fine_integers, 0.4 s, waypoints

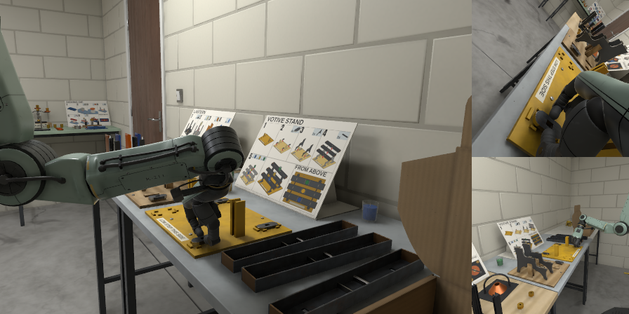R 510 16 4, 20 4 -98, -15 99 1, 9, tips 23 36 129, 24 74 131, 8 54 76, -14 51 68. Base. Camera 292 -689 329, 37 91 -18, 93 -38 1
51002,1588,362,-2123,29288,347,942,2272,3575,12910,2427,7416,13072,819,5440,7600,-1378,5141,6766,0,0,0

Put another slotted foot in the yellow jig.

51014,1562,-315,-2131,29270,352,0,2366,4675,12470,2581,6400,12554,820,5385,7590,-1374,5066,6805,-4,0,0
